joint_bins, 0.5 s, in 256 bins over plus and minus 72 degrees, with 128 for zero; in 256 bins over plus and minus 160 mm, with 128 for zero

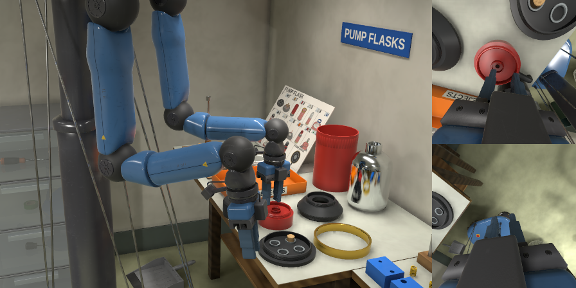R joints 16 -7 117 1 -100 -7, 411 -304 165, 17 -3 -98, -15 -99 0, 24. L joints -10 -1 96 0 -95 -38, 425 153 76, 0 -1 -100, -74 -67 1, 33. Torso joints 738. Base. Camera 499 -1236 735, -17 93 -33, 98 19 2

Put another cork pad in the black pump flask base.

128 128 128 128 128 128 64 162 112 148 128 124 134 89 128 128 128 128
